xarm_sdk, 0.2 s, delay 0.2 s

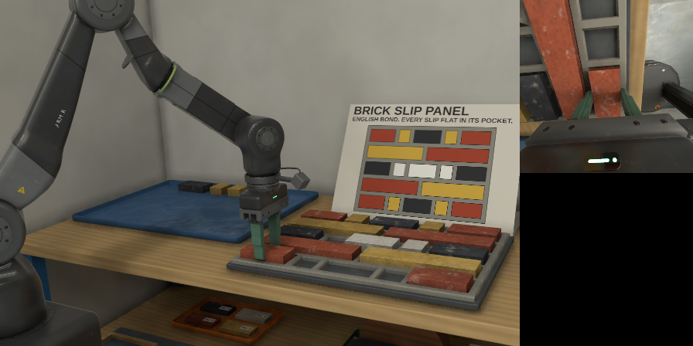R 418 -343 41, 0 0 -100, -100 1 0, 50. Base. Camera -540 -918 440, 83 51 -22, 51 -86 -6
arm.set_servo_cartesian([418.0, -343.0, 40.6, -180.0, 0.0, -90.3])
arm.set_gripper_position(383)
base.move(0.0, 0.0, 0.0)

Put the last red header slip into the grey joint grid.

arm.set_servo_cartesian([418.5, -342.1, 36.1, -180.1, -0.1, -90.3])
arm.set_gripper_position(499)
